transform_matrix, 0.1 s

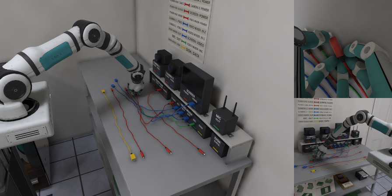R 667 404 18, 11 51 -85, -20 -83 -52, 24, tips 0 -44 147, 16 -5 147, 6 6 147, -5 6 147, -15 -5 146. Base. Camera 245 -773 755, 34 78 -53, 92 -40 0
matrix: 0.974 -0.197 0.114 0.667 -0.228 -0.830 0.509 0.404 -0.005 -0.522 -0.853 0.018; gripper: 0.024; thumb: 0.000 -0.044 0.147; index: 0.016 -0.005 0.147; middle: 0.006 0.006 0.147; ring: -0.005 0.006 0.147; little: -0.015 -0.005 0.146
base: 0.000 0.000 0.000

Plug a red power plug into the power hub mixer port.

matrix: 0.974 -0.175 0.144 0.668 -0.227 -0.746 0.626 0.402 -0.002 -0.642 -0.767 0.019; gripper: 0.023; index: 0.015 -0.005 0.146; middle: 0.004 0.006 0.146; ring: -0.005 0.006 0.146
